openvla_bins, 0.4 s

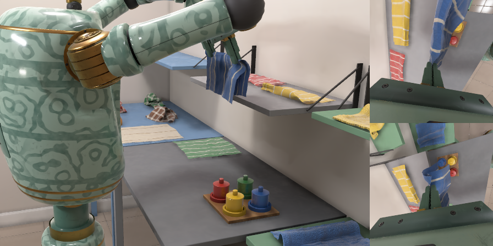R 143 -181 1188, 39 84 39, -86 48 -19, 2. L 84 -224 1343, 40 84 37, -85 49 -19, 2. Base. Camera 1408, 1 -97 -26

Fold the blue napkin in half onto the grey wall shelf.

156 106 131 142 138 91 0 156 106 131 142 138 90 1 128 128 128
